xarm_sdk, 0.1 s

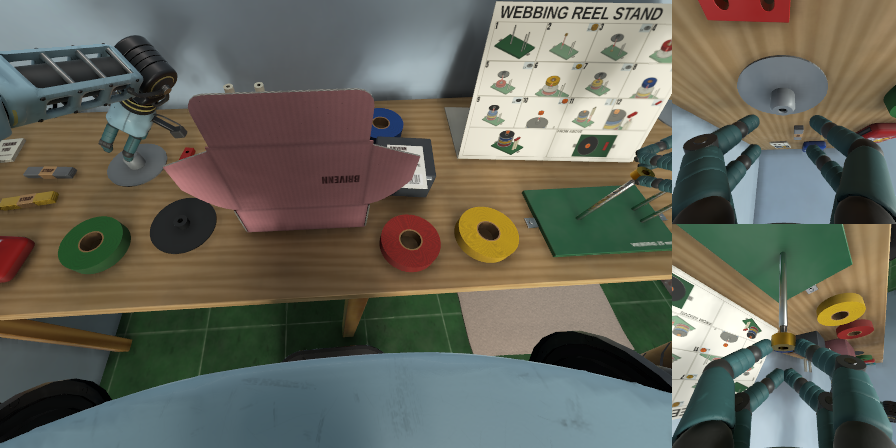R 374 -534 972, 47 56 -68, -76 64 0, 20, tips 18 -18 131, 19 18 131, -19 6 130, -19 -6 130. L 607 407 881, 11 66 -75, -99 17 0, 51, tips 19 34 131, 19 -33 131, -19 -34 131, -19 34 131. Base. Camera 119 -7 1303, 49 -4 -87, -9 -100 0
right.set_servo_cartesian([373.8, -534.1, 971.6, -179.9, 47.1, -130.0])
right.set_gripper_position(149)
right.move_thumb(18.4, -18.2, 131.0)
right.move_index(18.6, 17.5, 130.9)
right.move_middle(-18.6, 5.9, 130.5)
right.move_ring(-18.6, -6.3, 130.4)
left.set_servo_cartesian([607.1, 407.0, 880.9, 179.7, 41.8, -99.9])
left.set_gripper_position(390)
left.move_thumb(18.6, 34.1, 130.8)
left.move_index(18.6, -33.4, 130.8)
left.move_middle(-18.6, -33.9, 130.8)
left.move_ring(-18.6, 33.6, 130.9)
base.move(0.0, 0.0, 0.0)

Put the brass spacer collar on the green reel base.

right.set_servo_cartesian([373.9, -534.1, 964.6, -179.9, 47.1, -130.0])
right.set_gripper_position(35)
right.move_thumb(18.4, -12.6, 128.7)
right.move_index(18.6, 7.9, 127.9)
right.move_middle(-18.6, -0.8, 127.7)
right.move_ring(-18.6, 0.5, 127.6)
left.set_servo_cartesian([607.1, 407.1, 880.9, 179.7, 41.7, -99.9])
left.set_gripper_position(391)
left.move_thumb(18.6, 34.3, 130.8)
left.move_index(18.6, -33.7, 130.9)
left.move_middle(-18.6, -34.3, 130.9)
left.move_ring(-18.6, 34.0, 131.0)
